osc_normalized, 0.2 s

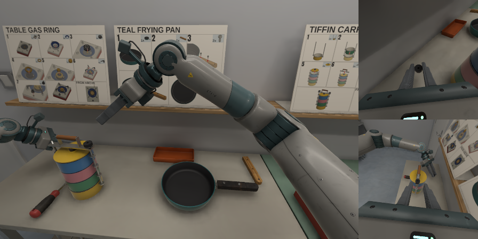R 527 264 357, 3 77 -64, 100 -4 0, 36. L 688 538 108, 59 -50 -64, -65 -76 0, 26. Base. Head 5 28. Camera 146 12 561, 88 8 -47, 9 -100 0

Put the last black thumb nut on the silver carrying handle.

[0.000, 0.000, 0.000, 0.000, 0.000, 0.000, 0.44, -0.180, 0.152, 0.178, -0.003, 0.011, 0.104, 0.75, 0.000, 0.000, 0.000, 0.000, 0.000]
